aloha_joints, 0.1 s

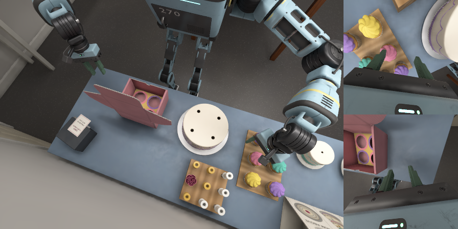R joints 125 72 -102 127 -92 68 38, 435 -282 174, 18 22 -96, 30 -94 -16, 40. L joints 91 66 -66 84 -95 83 -27, 536 463 116, 8 -12 -99, -68 -73 3, 76. Torso joints 399. Base. Camera 732 191 819, -31 -13 -94, -33 94 -2
[1.596, 1.144, -1.143, 1.464, -1.663, 1.455, -0.472, 0.69, 2.175, 1.260, -1.772, 2.214, -1.608, 1.189, 0.663, 0.36, 0.399, 0.000, 0.000, 0.000]

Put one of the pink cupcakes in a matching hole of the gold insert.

[1.614, 1.121, -1.151, 1.379, -1.703, 1.479, -0.475, 0.69, 2.160, 1.353, -1.764, 2.232, -1.625, 1.162, 0.724, 0.36, 0.399, 0.000, 0.000, 0.000]
